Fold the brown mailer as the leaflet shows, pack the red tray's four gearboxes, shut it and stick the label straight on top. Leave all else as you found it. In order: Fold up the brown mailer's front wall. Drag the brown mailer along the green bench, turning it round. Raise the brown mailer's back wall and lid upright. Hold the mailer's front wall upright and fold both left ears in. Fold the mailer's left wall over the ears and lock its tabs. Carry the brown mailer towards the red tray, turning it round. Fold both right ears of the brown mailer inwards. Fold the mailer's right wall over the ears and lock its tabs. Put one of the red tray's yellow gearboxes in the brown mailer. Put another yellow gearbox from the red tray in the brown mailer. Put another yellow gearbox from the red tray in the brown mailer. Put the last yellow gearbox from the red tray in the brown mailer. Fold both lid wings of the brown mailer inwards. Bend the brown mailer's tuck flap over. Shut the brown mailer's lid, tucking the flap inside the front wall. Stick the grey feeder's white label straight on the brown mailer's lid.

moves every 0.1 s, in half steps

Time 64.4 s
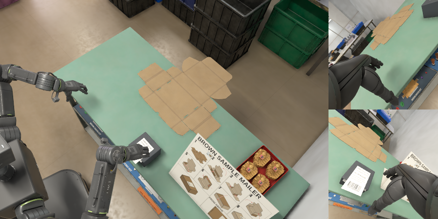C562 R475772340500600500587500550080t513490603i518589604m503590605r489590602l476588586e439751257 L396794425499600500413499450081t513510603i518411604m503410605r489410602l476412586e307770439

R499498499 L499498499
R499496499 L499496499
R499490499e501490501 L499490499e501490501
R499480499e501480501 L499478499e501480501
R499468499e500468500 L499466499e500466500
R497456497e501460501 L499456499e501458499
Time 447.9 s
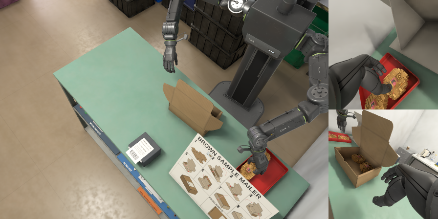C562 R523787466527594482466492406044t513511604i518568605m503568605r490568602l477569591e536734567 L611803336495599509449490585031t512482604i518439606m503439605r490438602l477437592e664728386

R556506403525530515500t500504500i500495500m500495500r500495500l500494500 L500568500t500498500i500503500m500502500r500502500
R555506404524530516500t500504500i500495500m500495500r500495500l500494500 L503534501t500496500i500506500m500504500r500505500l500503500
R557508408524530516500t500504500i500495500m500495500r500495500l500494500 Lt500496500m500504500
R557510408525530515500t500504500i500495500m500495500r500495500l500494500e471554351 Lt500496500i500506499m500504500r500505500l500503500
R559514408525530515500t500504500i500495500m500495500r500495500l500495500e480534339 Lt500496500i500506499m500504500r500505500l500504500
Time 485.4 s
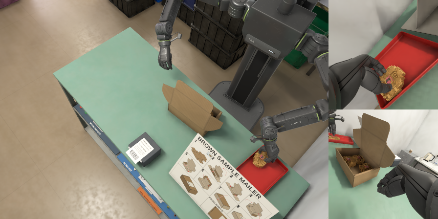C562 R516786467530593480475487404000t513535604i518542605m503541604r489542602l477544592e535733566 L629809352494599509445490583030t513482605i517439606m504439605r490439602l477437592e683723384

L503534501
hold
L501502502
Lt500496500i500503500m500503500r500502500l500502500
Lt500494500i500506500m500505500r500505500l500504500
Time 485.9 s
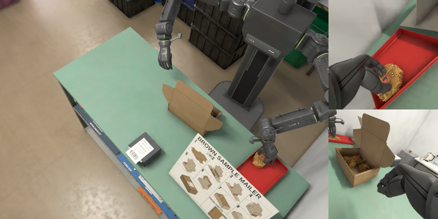C562 R516786467530593480475487404000t513535604i518542605m503541604r489542602l477544592e535733566 L629812352494599508445490583027t513480605i517441606m504441605r490440602l477438592e682725383

Lt500494500
Lt500495500i500506500m500505500r500505500l500505500
Lt500495500i500501500m500505500r500505500l500505500
Lt500494499m500505500r500505500l500506500
L503500501t500495499i500504499m500501500r500506500l500507500
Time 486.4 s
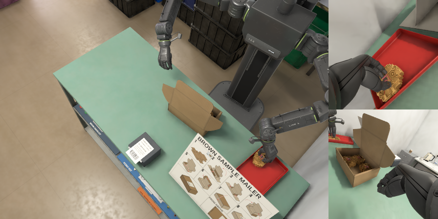C562 R516786467530593480475487404000t513535604i518542605m503541604r489542602l477544592e535733566 L629812352494599508445490583019t513476605i517444606m504446606r490448602l477446592e682725383

Lt500490497i500508498m500501499
Lt501486495i500510497m500503498
Lt501484495m500504498
Li500509497r500501500
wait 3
L503498501
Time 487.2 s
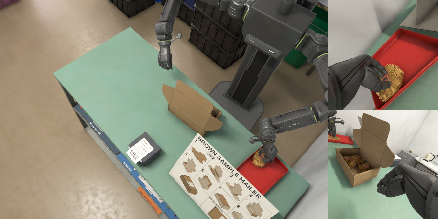C562 R516786467530593480475487404000t513535604i518542605m503541604r489542602l477544592e535733566 L629812352494599508445490583017t513475605i518446605m504446605r490452602l477450592e682725383

L503488501
L503474501
L501450502
L501430502e512462504
L501416502
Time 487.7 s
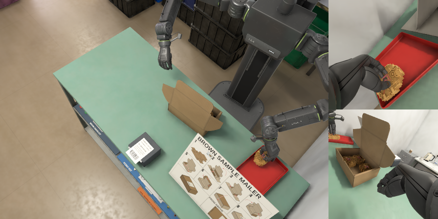C562 R516786467530593480475487404000t513535604i518542605m503541604r489542602l477544592e535733566 L629805352493599508445490583017t512475605i518446605m504446605r490452602l477450592e684722384

L500412504e512448509
L490418518500506500500e502446511
L477430535502514499500e488438514
L463452555502528499500e476444514
L454470567500538500500t503486496i499509498m500505498e471456513
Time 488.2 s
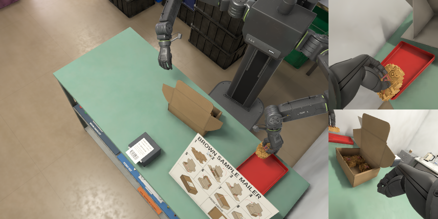C562 R516786467530593480475487404000t513535604i518542605m503541604r489542602l477544592e535733566 L626789357494599509451489587017t512475605i518446605m504446605r490452602l477450592e684709386

L451486574500546500500
L451492574500548500500
L449494575500548500500
L449494575500548500500
L447494574500548500500e465488507
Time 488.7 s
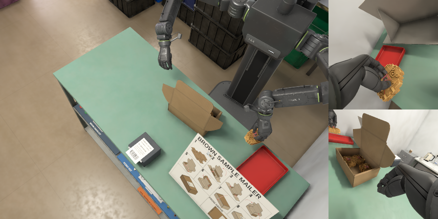C562 R516786467530593480475487404000t513535604i518542605m503541604r489542602l477544592e535733566 L615786373498600509484490598017t513475605i517445606m503446605r490452602l477450592e679705388

L445496572502548499500e460488508
L442496570500548500500e459488509
L440496567501548502500e458506504
L435498562501548502500
L432498557501548502500
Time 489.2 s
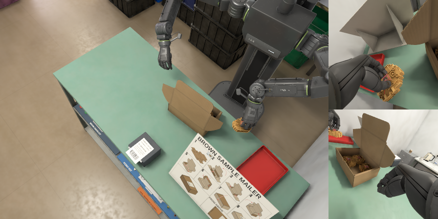C562 R516786467530593480475487404000t513535604i518542605m503541604r489542602l477544592e535733566 L601786388502600509520490598017t513475605i517445606m503446605r490452602l477450592e670704389

L430500554501548502500
L428500550501548502500
L426500551501548502500e447506513
L425500550500548500500e445506517
L425500550500548500500e446504519
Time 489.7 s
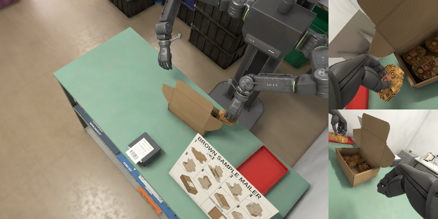C562 R516786467530593480475487404000t513535604i518542605m503541604r489542602l477544592e535733566 L585786399506599509553490584017t513475605i517445606m503446605r490452602l477450592e659705392

L428502550501548502500
L428500550501540502500
L428500550499532503500
L426502551e438534521
L427504553e436538525
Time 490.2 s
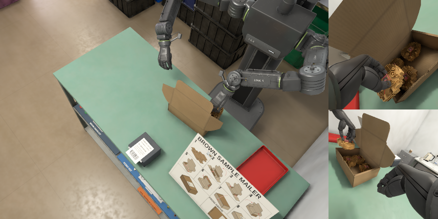C562 R516786467530593480475487404000t513535604i518542605m503541604r489542602l477544592e535733566 L570787409508599507574490567017t513475605i517445606m503446605r490452602l477450592e647708396

L430506554501502502500t501486495e432538531
L430506554e431528541
L430508554e431524548
L431508556e432530550
L431508556e437546547
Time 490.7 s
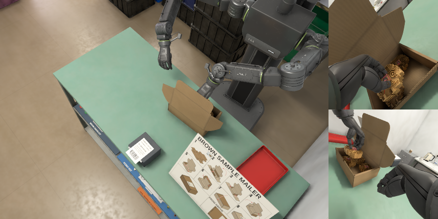C562 R516786467530593480475487404000t513535604i518542605m503541604r489542602l477544592e535733566 L552788422508599507575489565017t513475604i517445606m503446605r490452602l477450592e632715405

L436506553e444558543
L456504536
L480502517
hold
hold
